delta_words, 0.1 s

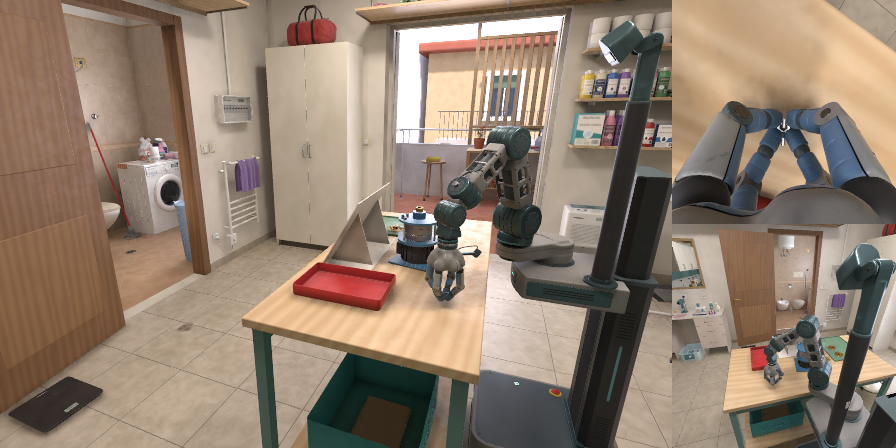R 330 559 1056, 0 100 0, -64 0 -77, 11, tips 0 -16 157, 15 0 157, 0 14 157, -15 0 157. Base. Camera 585, 0 29 96, 100 1 0

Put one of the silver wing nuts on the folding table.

R down 5 close 11t500507497i488500494m500488493r512500494 B500500500
